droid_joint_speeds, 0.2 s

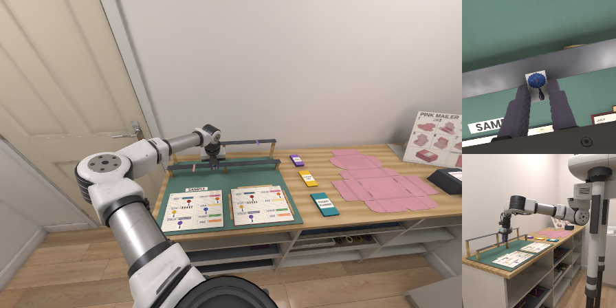R joints -49 103 103 92 85 68 -44, 832 37 935, 20 -1 -98, 2 -100 1, 22. Torso joints 674. Base. Camera 256 -6 1477, 78 -5 -63, -7 -100 0

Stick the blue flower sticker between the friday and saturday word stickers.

[-0.03, 0.08, -0.07, 0.07, -0.06, 0.06, -0.03, 0.82, 0.000, 0.000, 0.000, 0.00]
